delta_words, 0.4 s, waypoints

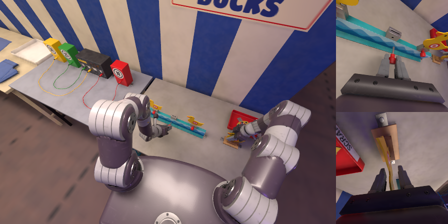R 411 860 366, -32 94 14, -43 -1 -90, 34. L 3 835 424, 53 66 53, 85 -35 -41, 19. Base. Camera 935, 0 84 55, 100 0 0

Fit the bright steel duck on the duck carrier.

R right 0 tipaway 0 close 28 L right 0 tipaway 0 close 19 B500500500
